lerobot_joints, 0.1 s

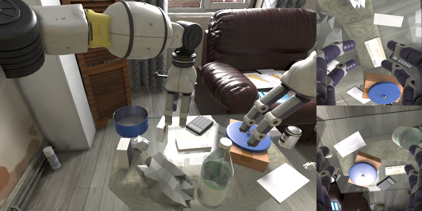R joints 125 51 -93 110 111 -100 -34, 630 -342 736, 0 0 -100, -8 100 0, 202, tips 29 -117 235, 29 116 235, -29 116 235, -29 -116 235. L joints 122 1 -115 62 -58 83 44, 834 -24 624, -2 1 -100, 98 -17 -2, 80, tips 29 58 234, 29 -48 233, -29 -48 233, -29 48 233. Torso joints 213. Camera 231 8 1082, 82 8 -56, 9 -100 0
{"right_j1.pos": 125.5, "right_j2.pos": 50.9, "right_j3.pos": -93.3, "right_j4.pos": 110.5, "right_j5.pos": 111.4, "right_j6.pos": -100.1, "right_j7.pos": -33.7, "right_grip.pos": 100, "right_thumb_x.pos": 29.5, "right_thumb_y.pos": -116.7, "right_thumb_z.pos": 234.6, "right_index_x.pos": 29.5, "right_index_y.pos": 116.4, "right_index_z.pos": 234.7, "right_middle_x.pos": -29.5, "right_middle_y.pos": 116.4, "right_middle_z.pos": 234.7, "right_ring_x.pos": -29.5, "right_ring_y.pos": -116.5, "right_ring_z.pos": 234.7, "left_j1.pos": 122.4, "left_j2.pos": 1.0, "left_j3.pos": -114.5, "left_j4.pos": 62.1, "left_j5.pos": -57.7, "left_j6.pos": 82.5, "left_j7.pos": 43.5, "left_grip.pos": 39, "left_thumb_x.pos": 29.4, "left_thumb_y.pos": 57.6, "left_thumb_z.pos": 233.5, "left_index_x.pos": 29.5, "left_index_y.pos": -47.5, "left_index_z.pos": 232.9, "left_middle_x.pos": -29.5, "left_middle_y.pos": -47.5, "left_middle_z.pos": 232.9, "left_ring_x.pos": -29.5, "left_ring_y.pos": 47.6, "left_ring_z.pos": 232.9, "t1.pos": 212.7}

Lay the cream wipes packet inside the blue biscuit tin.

{"right_j1.pos": 125.5, "right_j2.pos": 51.0, "right_j3.pos": -93.3, "right_j4.pos": 110.5, "right_j5.pos": 111.4, "right_j6.pos": -100.0, "right_j7.pos": -33.7, "right_grip.pos": 100, "right_thumb_x.pos": 29.5, "right_thumb_y.pos": -116.6, "right_thumb_z.pos": 234.7, "right_index_x.pos": 29.5, "right_index_y.pos": 116.3, "right_index_z.pos": 234.7, "right_middle_x.pos": -29.5, "right_middle_y.pos": 116.3, "right_middle_z.pos": 234.7, "right_ring_x.pos": -29.5, "right_ring_y.pos": -116.3, "right_ring_z.pos": 234.7, "left_j1.pos": 120.6, "left_j2.pos": -2.2, "left_j3.pos": -117.5, "left_j4.pos": 59.6, "left_j5.pos": -56.8, "left_j6.pos": 78.5, "left_j7.pos": 52.3, "left_grip.pos": 40, "left_thumb_x.pos": 29.4, "left_thumb_y.pos": 59.6, "left_thumb_z.pos": 234.5, "left_index_x.pos": 29.5, "left_index_y.pos": -59.5, "left_index_z.pos": 235.0, "left_middle_x.pos": -29.5, "left_middle_y.pos": -59.5, "left_middle_z.pos": 234.9, "left_ring_x.pos": -29.5, "left_ring_y.pos": 59.6, "left_ring_z.pos": 234.9, "t1.pos": 212.6}
